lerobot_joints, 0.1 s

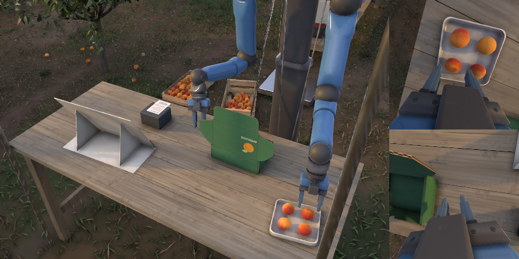R joints 18 -15 115 17 -84 -35, 402 -249 115, 34 20 -92, 33 -94 -9, 29. L joints 13 18 72 0 -78 0, 576 329 70, 20 5 -98, 22 -98 0, 57. Torso joints 798. Base. Camera 1532 458 1120, -66 -43 -61, -52 85 -3
{"right_j1.pos": 17.7, "right_j2.pos": -15.4, "right_j3.pos": 115.2, "right_j4.pos": 17.3, "right_j5.pos": -84.0, "right_j6.pos": -35.3, "right_grip.pos": 31, "left_j1.pos": 12.8, "left_j2.pos": 17.7, "left_j3.pos": 71.8, "left_j4.pos": -0.2, "left_j5.pos": -77.6, "left_j6.pos": -0.1, "left_grip.pos": 61, "t1.pos": 798.3, "forward.pos": 0.0, "left.pos": 0.0, "turn_left.pos": 0.0}

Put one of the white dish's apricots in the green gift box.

{"right_j1.pos": 17.7, "right_j2.pos": -15.4, "right_j3.pos": 115.2, "right_j4.pos": 17.4, "right_j5.pos": -84.0, "right_j6.pos": -35.3, "right_grip.pos": 31, "left_j1.pos": 12.8, "left_j2.pos": 19.5, "left_j3.pos": 65.5, "left_j4.pos": -0.2, "left_j5.pos": -73.0, "left_j6.pos": 0.0, "left_grip.pos": 61, "t1.pos": 798.3, "forward.pos": 0.0, "left.pos": 0.0, "turn_left.pos": 0.0}
